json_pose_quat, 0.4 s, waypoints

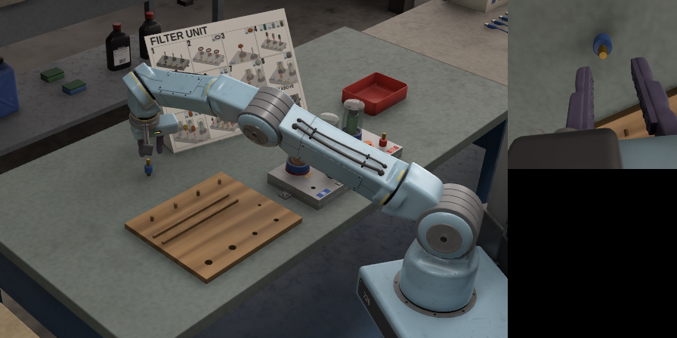R 558 -540 928, 1 -18 -98, -99 -10 1, 32. Base. Camera 802 1040 1918, -26 -80 -55, -96 29 4
{"arm": {"position": [0.558, -0.540, 0.928], "rotation": [0.062, 0.740, -0.666, 0.064], "gripper": 0.032}, "base": [0.000, 0.000, 0.000]}

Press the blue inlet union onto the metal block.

{"arm": {"position": [0.559, -0.542, 0.924], "rotation": [0.062, 0.739, -0.668, 0.067]}}
